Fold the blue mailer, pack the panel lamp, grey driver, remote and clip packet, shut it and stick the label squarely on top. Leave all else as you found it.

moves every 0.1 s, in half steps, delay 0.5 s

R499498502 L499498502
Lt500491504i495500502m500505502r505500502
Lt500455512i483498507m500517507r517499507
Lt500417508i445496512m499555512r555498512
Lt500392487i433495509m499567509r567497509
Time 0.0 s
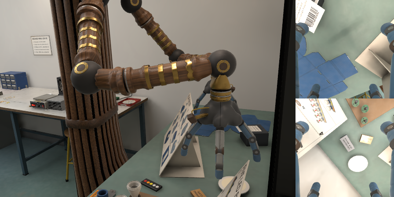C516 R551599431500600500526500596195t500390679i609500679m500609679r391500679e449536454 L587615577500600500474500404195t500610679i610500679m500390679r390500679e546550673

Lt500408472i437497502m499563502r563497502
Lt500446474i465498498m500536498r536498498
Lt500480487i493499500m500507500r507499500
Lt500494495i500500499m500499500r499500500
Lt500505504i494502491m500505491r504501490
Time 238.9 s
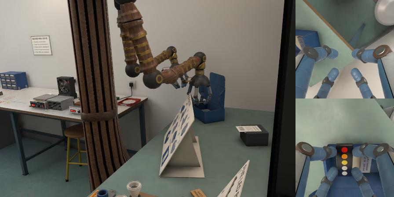C516 R583623654499600498549502587054t500462678i537500678m500536678r463499678e507566586 L560615741520593470416532544049t500535679i534500679m500466679r465500679e471570693

R498542496
R498536496
R496534498
R498520500
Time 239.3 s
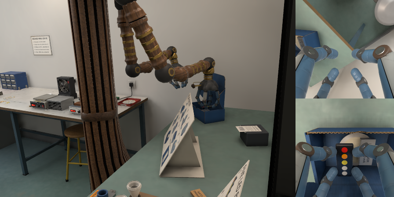C516 R596634661499600499549502587054t500462678i537500678m500536678r463499678e520560591 L560615741520593470416532544049t500535679i534500679m500466679r465500679e471570693

hold
hold
hold
Rt500503499i496497499m497496499r504503499
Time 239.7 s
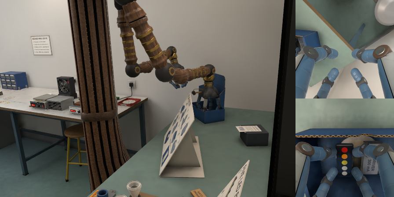C516 R597645661499600499549501587054t500462678i537500678m500536678r463499678e521560592 L560615741520593470416532544049t500535679i534500679m500466679r465500679e471570693

Rt500499500i500499500m500499500r501500500
Ri501500500m500501500r499500500
Rt500499500i502500500m499502500r498501500
Rt500498500i502500500m499503500r497501500
Rt500497500i503499500m499503500r497501500
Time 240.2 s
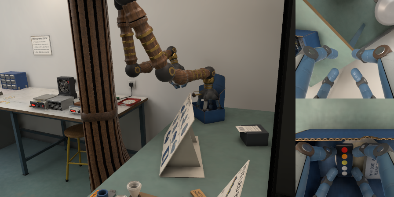C516 R597648662500600500549500587055t500462678i537500678m501536678r463499678e521560592 L560615741520593470416532544049t500535679i534500679m500466679r465500679e471570693

Rt500495500i505499500m499505500r495501500
Rt500497500i505499500m499505500r497501500
Rt500499500i505499500m499505500r498500500
Rt500501500
R498490498i502500500m500503501
R498476498
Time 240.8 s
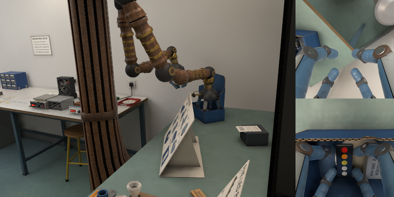C516 R596648662500600500549500587060t500458678i539500678m501539678r460499678e521560592 L560615741520593470416532544049t500535679i534500679m500466679r465500679e471570693

R498456498t500499500r499500500
R494436496t500498501i501501501r498501501
R494442496
R496472496t500498501m500501501r498501501
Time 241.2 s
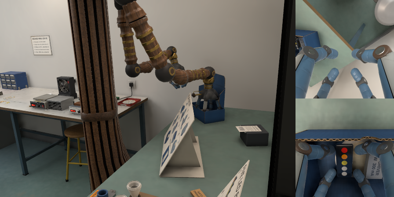C516 R596648662500600500549500587067t500457678i544499678m500543677r457499678e521560592 L560615741520593470416532544049t500535679i534500679m500466679r465500679e471570693

R498494498t500499500
Rm500501500r499500500
hold
Re513496491
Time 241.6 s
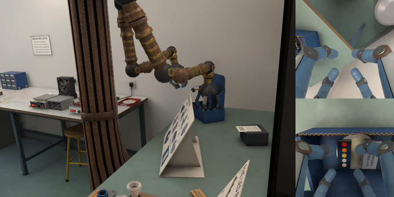C516 R596637662500600500549500587069t500456678i545500678m500545678r456500678e519561591 L560615741520593470416532544049t500535679i534500679m500466679r465500679e471570693

R498498498e521492484
Re526490480
Re528490480
Re530490478
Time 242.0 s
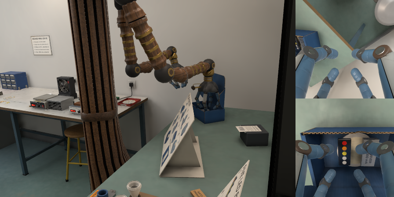C516 R596635661500600500549500587072t500454679i546500679m500546679r455500679e519561591 L560615741520593470416532544049t500535679i534500679m500466679r465500679e471570693

Re532488478
Re532484478
Re534482479
Re536482477
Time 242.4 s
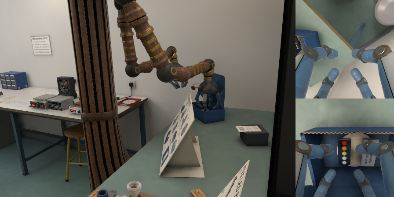C516 R596635662500600500549500587072t500454679i546500679m500546679r454500679e522560588 L560615741520593470416532544049t500535679i534500679m500466679r465500679e471570693

R498498498e538480477
Re540478479
Re540474479
Re542472479
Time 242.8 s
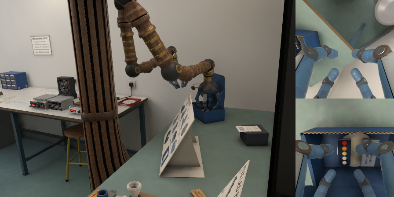C516 R596635662500600500549500587072t500454679i546500679m500546679r454500679e528558583 L560615741520593470416532544049t500535679i534500679m500466679r465500679e471570693

R498498498e544470481
Re543468483
Re545464485
Re545462487
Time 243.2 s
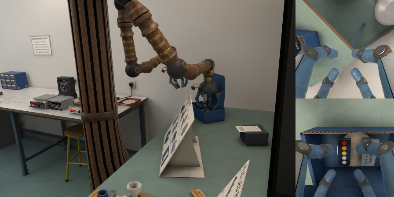C516 R596635662500600500549500587072t500454679i546500679m500546679r454500679e535554577 L560615741520593470416532544049t500535679i534500679m500466679r465500679e471570693

Re545460489
Re545458491
Re545456493
Re542458497
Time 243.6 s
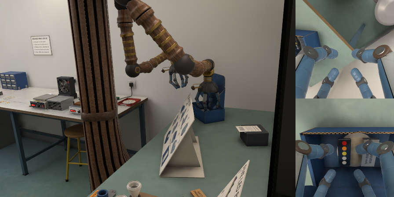C516 R596635662500600500549500587072t500454679i546500679m500546679r454500679e544548573 L560615741520593470416532544049t500535679i534500679m500466679r465500679e471570693

R498498498e528470500
hold
hold
R469464486t500499500i502500500m500501500r498500500
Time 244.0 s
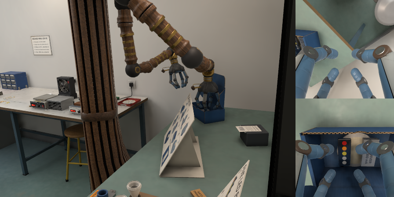C516 R596635661500600500549500587072t500454679i546500679m500546679r454500679e553539570 L560615741520593470416532544049t500535679i534500679m500466679r465500679e471570693

R444432470t500494500i506500500m500506500r494500500
R444438446e490498423
R458464423e486498417
R481484404e481496412
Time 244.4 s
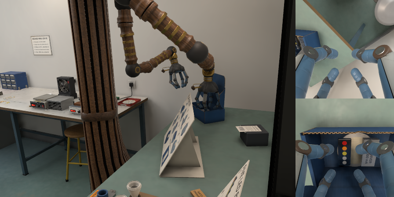C516 R596635661500600500549500587072t500454679i546500679m500546679r454500679e559533569 L560615741520593470416532544049t500535679i534500679m500466679r465500679e471570693

R502496394e477492412
R514500391e477486414
R516500391498498502500e476482418
R516498391498494500500e478476422
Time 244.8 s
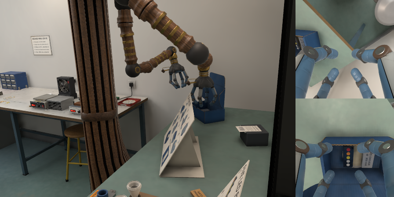C516 R586624653501600500549499587082t500449679i551500679m500551679r450500679e557533557 L560615741520593470416532544049t500535679i534500679m500466679r465500679e471570693

R518498393498492500500
R520498393500490502500
R522498393500488502500
R522500393498486500500
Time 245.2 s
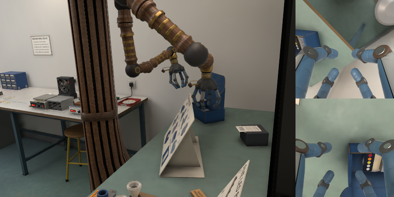C516 R587624631500600501549499587084t500448679i551500679m500552679r449500679e552532537 L560615741520593470416532544049t500535679i534500679m500466679r465500679e471571693

R520498395498486500500e483460440
R516498395498488500500e480460442
R514498395500488500500e474464444
R510498394500488500500e470466448
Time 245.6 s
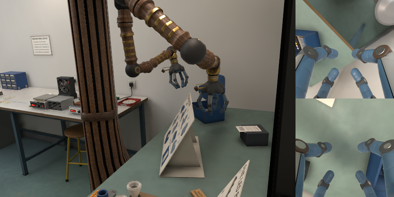C516 R592623607500600501542499591084t500448679i552500679m500552679r449500679e546527519 L560615741520593470416532544049t500535679i534500679m500466679r465500679e471570693

R506498392500490500500e468466449
R502498392500490500500
R498498394500488500500
R494498393498488500500
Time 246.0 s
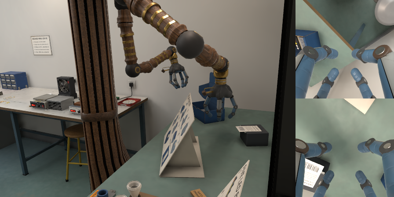C516 R596624584500600500533500594084t500448679i552500679m500552679r449500679e540518505 L560615741520593470416532544049t500535679i534500679m500466679r465500679e471570693

R490498395498490500500
R488498395500490500500
R486498395500488502500e467464465
R484498396498486500500
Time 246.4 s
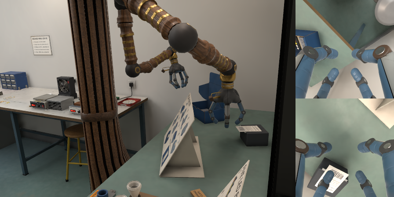C516 R597623560500600501525499597084t500448679i552500679m500552679r449500679e532511493 L560615741520593470416532544049t500535679i534500679m500466679r465500679e471570693

R482496394498486500500
R476498396500486500500
R476498396500486500500
R472498400498484500500e464472477
